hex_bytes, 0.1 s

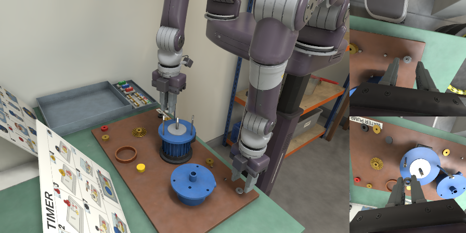R -8 442 690, -1 100 0, 86 1 -51, 18. L 217 572 498, 0 100 0, 56 0 -83, 40. Base. Camera 639, 2 57 82, 100 -3 0

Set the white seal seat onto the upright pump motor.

7EE8927FC8128047D7FEB800800800800800800924800800800
